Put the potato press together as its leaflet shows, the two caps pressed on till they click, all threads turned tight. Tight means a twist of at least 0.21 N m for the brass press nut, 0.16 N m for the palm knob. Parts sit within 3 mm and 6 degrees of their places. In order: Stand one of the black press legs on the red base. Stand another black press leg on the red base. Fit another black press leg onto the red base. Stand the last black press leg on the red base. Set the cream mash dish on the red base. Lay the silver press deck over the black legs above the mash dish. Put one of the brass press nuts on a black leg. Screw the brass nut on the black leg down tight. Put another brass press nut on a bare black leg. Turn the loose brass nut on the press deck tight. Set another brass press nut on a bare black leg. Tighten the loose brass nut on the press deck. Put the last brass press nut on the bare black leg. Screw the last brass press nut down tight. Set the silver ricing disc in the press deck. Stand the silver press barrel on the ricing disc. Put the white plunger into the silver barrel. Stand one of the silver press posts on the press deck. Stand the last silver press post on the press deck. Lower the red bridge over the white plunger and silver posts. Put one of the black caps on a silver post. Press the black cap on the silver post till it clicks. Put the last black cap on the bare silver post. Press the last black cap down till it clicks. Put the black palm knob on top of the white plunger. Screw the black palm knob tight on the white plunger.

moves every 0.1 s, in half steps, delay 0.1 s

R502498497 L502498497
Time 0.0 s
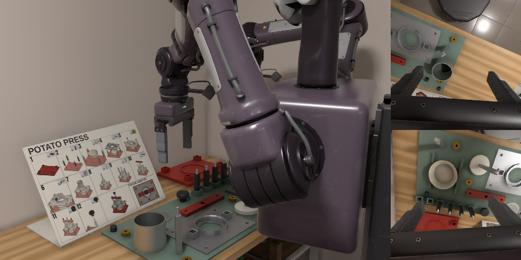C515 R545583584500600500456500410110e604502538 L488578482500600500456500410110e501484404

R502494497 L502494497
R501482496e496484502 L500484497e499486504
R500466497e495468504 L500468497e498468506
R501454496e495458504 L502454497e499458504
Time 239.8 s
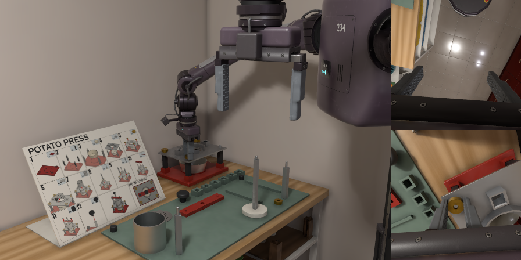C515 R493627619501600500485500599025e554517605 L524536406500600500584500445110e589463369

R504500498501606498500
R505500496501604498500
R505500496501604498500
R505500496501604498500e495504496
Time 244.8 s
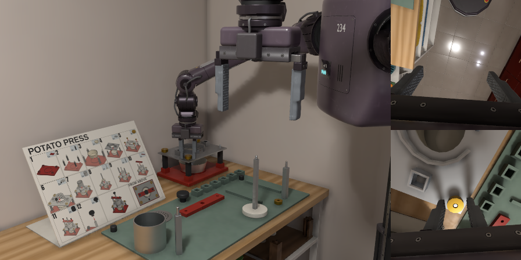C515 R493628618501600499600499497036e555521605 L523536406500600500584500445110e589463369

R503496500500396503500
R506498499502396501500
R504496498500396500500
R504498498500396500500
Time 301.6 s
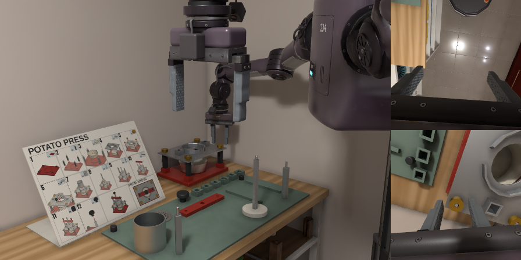C515 R524621649500600501404500529042e576537599 L504536406500600500576500435110e565463361

R487488419500456500493e547484510
R482496405500448500500e537466514
R478502398500444500500e519458514
R477508395498442499500e507472507
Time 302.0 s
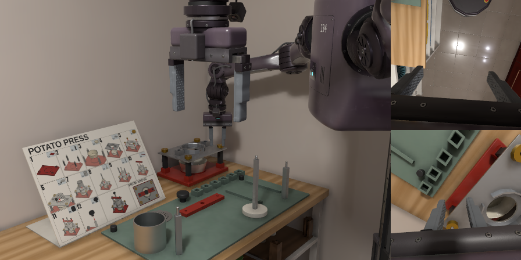C515 R519621630500600502400501492035e584530602 L504536406500600500576500436110e565463361

R475508398497440500500e496490502
R473508401497442500500e488504499
R472508403500442500500e482518494
R467510402500442500500e473522493
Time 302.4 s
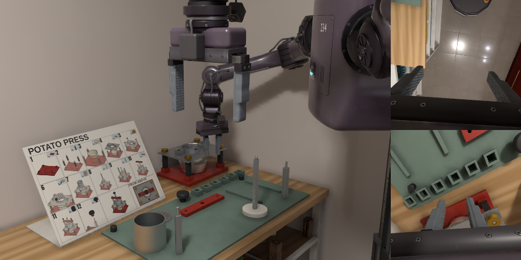C515 R513623608500600501414501449035e582530602 L504536406500600500576500436110e565463361

R464510403499442502500e463524490
R459510406500442500500e455526487
R456510407500442500500e446528483
R451510410500442500500e438528480
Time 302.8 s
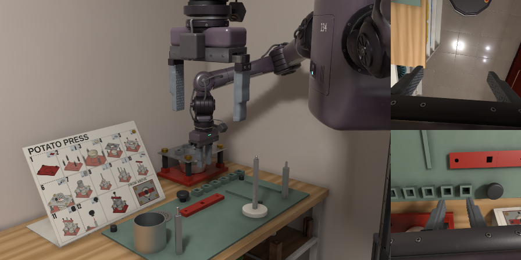C515 R504626587500600501444501417035e573535599 L504536406500600500576500435110e565462361

R448512415498442499500e432524475
R443512419498444499500e423520469
R437512420500444500500e420516464
R435514423500442500500e418518456
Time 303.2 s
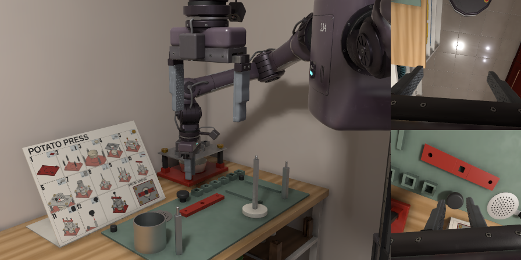C515 R491629569500600501485501401035e557539593 L504536406500600500576500436110e565463361

R432514426500442500500e422520448
R431516428499442502500
R430518430499442502500
R432518431500442500500
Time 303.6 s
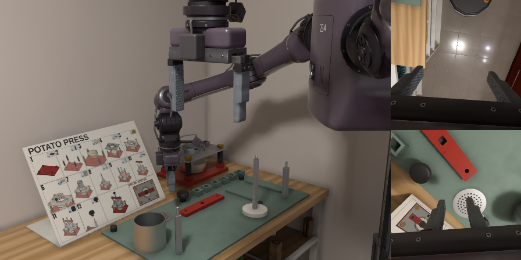C515 R475633554500600500529500404035e541543580 L504536406500600500576500435110e565463361

R432520431502444501500
R441520435502448501500
R451520442500454500500
R465516453499464502500
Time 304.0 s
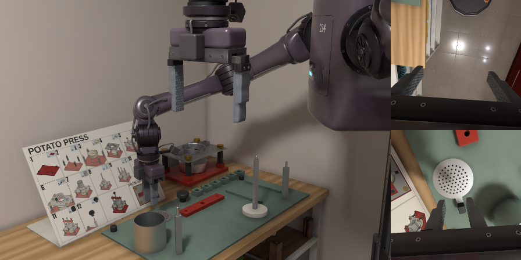C515 R461639538501600500566500425035e527544563 L504536405500600500576500435110e565463361

R477512466500474503500
R492506484500486503500
hold
R504498501500500500500
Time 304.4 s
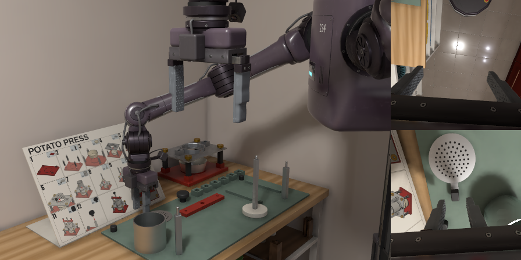C515 R458640535499600501573501432035e524544558 L504536405500600500576500435110e565463361

R504498501
hold
hold
hold
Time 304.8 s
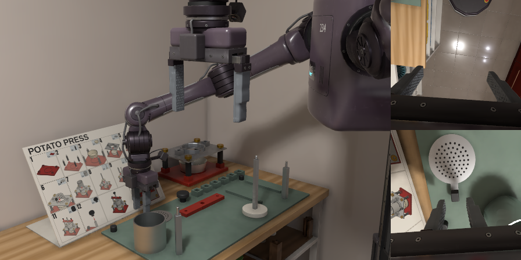C515 R458640535500600501573501432035e524544558 L504536405500600500576500436110e565463361

R503500502
R504500505
hold
hold
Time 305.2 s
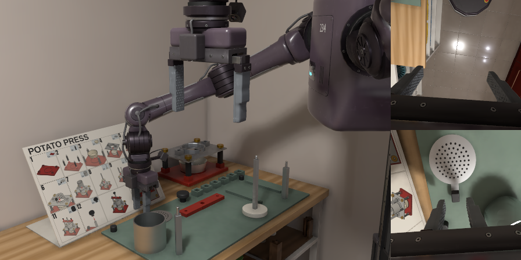C515 R458640535500600501573501431035e524544558 L504536405500600500576500435110e565463361

hold
R501510498498500499500
R501524498
R501534498
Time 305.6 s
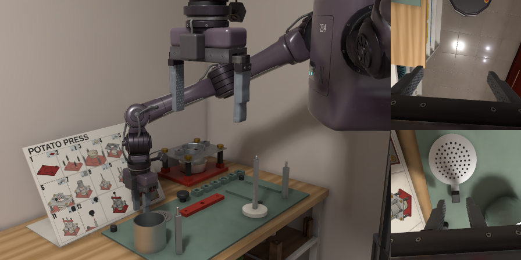C515 R458643535500600500573500431035e523545555 L504536406500600500576500436110e565463361

R501538498
R503534500
R504526501
R503512500
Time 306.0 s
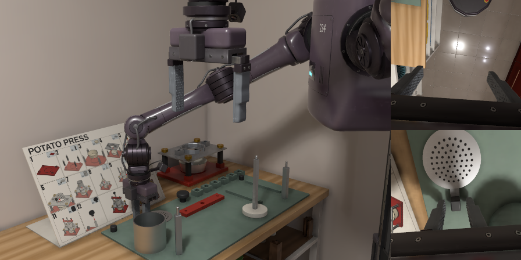C515 R458651535501600500573500431035e522547549 L504536405500600500576500435110e565463361

R504502501
hold
R503498502500500500465
hold
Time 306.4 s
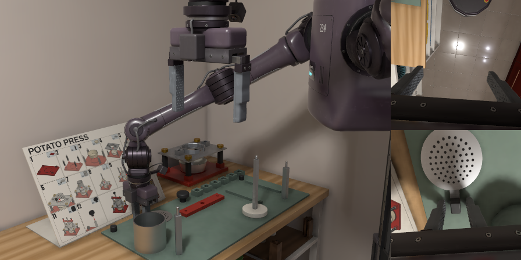C515 R458651535501600500573500432035e522547548 L504536405500600500576500435110e565463361

R504496501
hold
hold
hold
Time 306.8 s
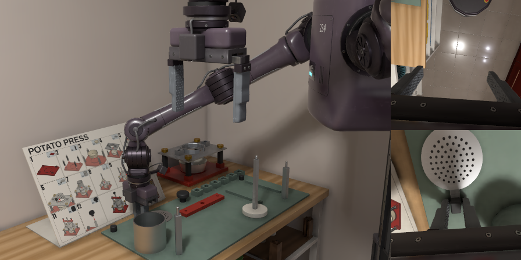C515 R458651535501600500573500432015e522547549 L504536405500600500576500436110e565463361

hold
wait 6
R506496502
hold
hold
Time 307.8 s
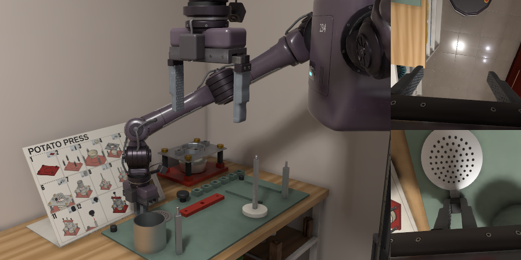C515 R458651535500600500573500432015e523547549 L504536405500600500576500435110e565463361

hold
R504482498
R504466501
R510452507500494500500
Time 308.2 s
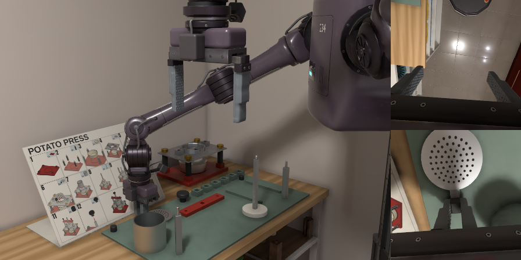C515 R458648535500600500573500432015e523546552 L504536405500600500576500436110e565463361

R516442509500486500500
R526434519500478500500
R538428530500472500500
R550430544500468500500e533466578
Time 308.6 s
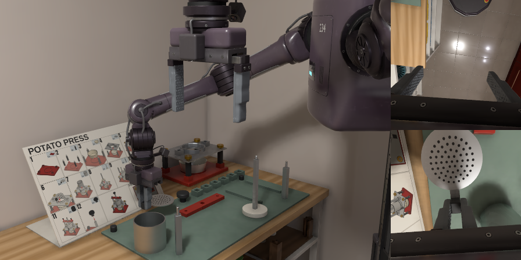C515 R463634539500600500583500444015e528542567 L504536405500600500576500435110e565463361

R560436553498464499500e536450580
R567448561498464499500e543444578
R570456568500464500500e547442571
R570464570501464498500e551446562
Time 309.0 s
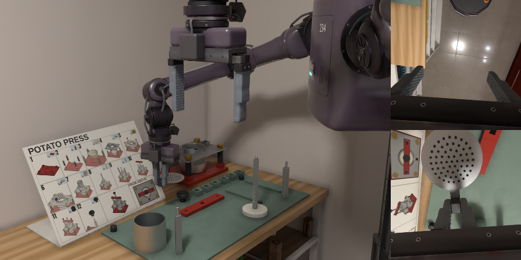C515 R478621554499600500596501471015e539530585 L504536406500600500576500435110e565463361

R569468572501464498500
R565474577500464500500
R563480580500464500500
R558484584500464500500
